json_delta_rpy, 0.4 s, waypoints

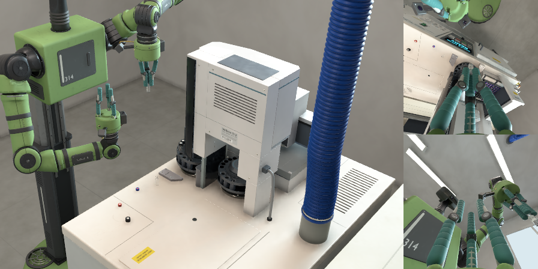R 310 -30 263, 0 0 100, 100 9 0, 28. L 401 75 289, 1 0 -100, -83 55 0, 8. Camera 1555 -1031 1096, -54 65 -53, 76 65 4

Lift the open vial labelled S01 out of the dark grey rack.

{"right": {"position": {"x": 0.3, "y": 0.0, "z": 0.0}, "rotation": {"roll": 0.0, "pitch": 0.1, "yaw": 0.0}}, "left": {"position": {"x": -67.8, "y": -78.9, "z": 47.8}, "rotation": {"roll": -0.3, "pitch": 0.2, "yaw": -6.0}, "grip": 0.07}}
